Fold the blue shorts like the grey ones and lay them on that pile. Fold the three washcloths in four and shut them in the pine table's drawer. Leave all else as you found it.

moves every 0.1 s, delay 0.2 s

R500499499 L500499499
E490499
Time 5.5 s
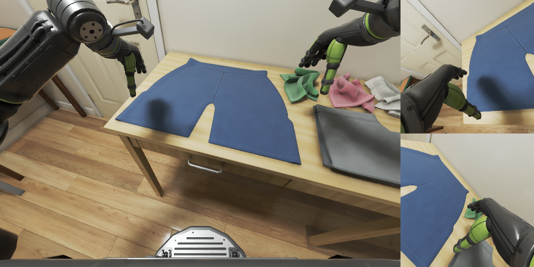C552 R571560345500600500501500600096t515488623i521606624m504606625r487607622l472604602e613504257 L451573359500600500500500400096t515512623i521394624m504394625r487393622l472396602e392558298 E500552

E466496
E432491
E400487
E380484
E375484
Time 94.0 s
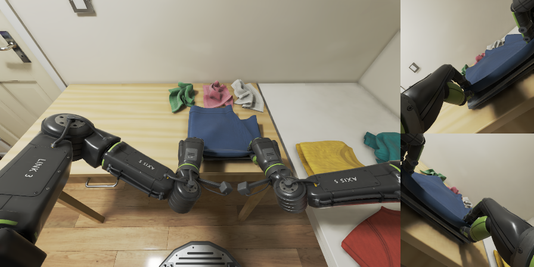C549 R544622337500581559489442580004t516530624i521549625m504548626r488547622l472549609e616565282 L495622337500581559490558419001t517464624i522447626m505449626r487451622l472451610e423573311 E500549

hold
hold
hold
L499499499500500500500
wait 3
Rt503533486i497481490m501490494r500501500l500501500 L499500498499500500500t502466484i497523489m500511494r500501500l500499500
R500499498499501500500t502520493i499497498m501502498r499508500l497508501 L498501498498501500500t500481492i499510495m499500497r499492501l500494500
Rt500501500i500515502m498516500r499518501l498517501 L498501498t498503499i500491500m498488500r499482500l499479501
R499498498499500500500t499491501i499521500m497521500r499521501l500523500 L498500498498500500500t497515501i499483500m498485500r500480499l500478500
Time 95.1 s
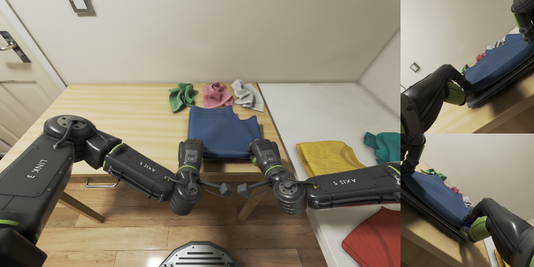C549 R544623337500581559489442580004t516530624i522549625m505548626r488548622l472549609e616566282 L495622337500581559490559420002t517464624i522447626m506448626r487451622l472451610e424574311 E500549

Rt498488501i499519499m498518499r501513500l502516499 L499499498t497518500i498482499m499482499r501485499l501485499
R499497499499500500500t499490501r501508499 L500498499499500500500t498515500i499486498m500488499r501492499l501493499
Rt500497500i500504499m500504500r501505499l501504499 L500498499t500504500i500495499m500495500l501496500
R499498499499500500500l501502500 L499498499499500500500i501500500r500498500
R499498498498500500500i500499500 L499498498499500500500t501498500i500502500m500501500l500499500
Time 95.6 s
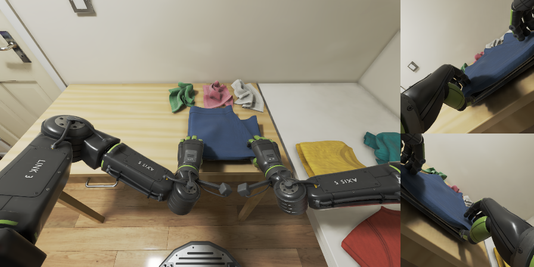C549 R544622336501582557490444582037t515521624i521573625m504572625r487570622l472573609e616565282 L495623336500583556490556418039t514481624i521426625m504427625r487428621l472427609e423573311 E500549

L499498498499500500500
R499498498499500500500 L499498499499500500500t500499500i500501500
L499498499499500500500
hold
hold
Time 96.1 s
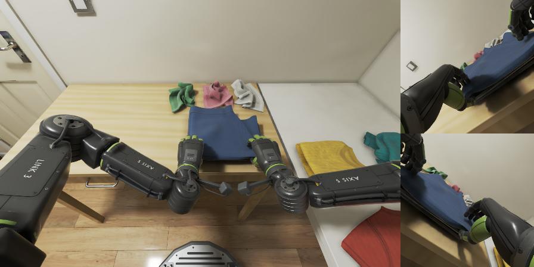C549 R544622336500584555490445583036t515521624i521572625m504573625r488573622l473575609e617564282 L495623336500584555489555417037t515479624i521428625m504428625r487427622l472425610e422573311 E500549

hold
R499498496496499500500 L499498496496501500500
R499497493492499499500 L499497493492502500500
R499493491489498499500 L499493491489502501500
R499490491486497499500 L499490492487502501500e493485501
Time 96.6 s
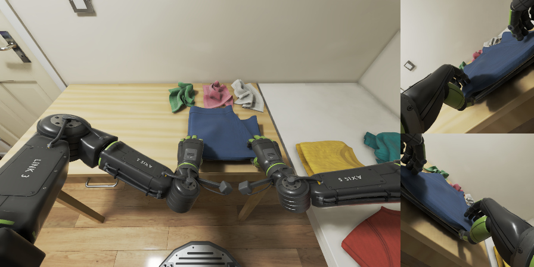C549 R544622334500587550489451586036t515521624i521572625m504573625r488573622l473575609e617563281 L495622334500587549488549414036t515479624i521428625m504428625r487427622l472425610e421572311 E500549

R500486493485497499500 L499486493486503501500
R500482495485496499500 L498482496485503501500
R502477497485496499500 L496478498485504501500
R503474499486496499500e503473491 L495475499486504501500
R505475500490496499500e504476489 L493474499489505501500
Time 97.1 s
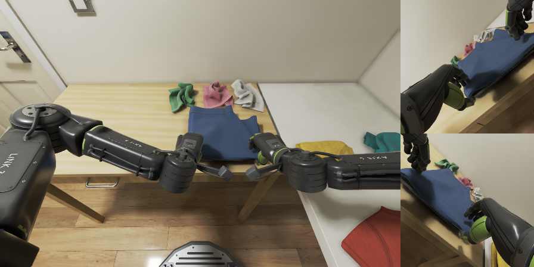C549 R545615331500597524483476596036t515521624i521572625m504573625r488573622l473575609e621551277 L494615331500597525482524405036t515479624i521428625m504428625r487427622l472425610e415563310 E500549

R507477501493496499500 L491476501493506501500
R510478504496496499500 L487478504496506501500
R513478507498496500500 L482479508498506500500
R518479511499497500500 L475480511499506500500
R521480514499497500500 L471481514499506501500
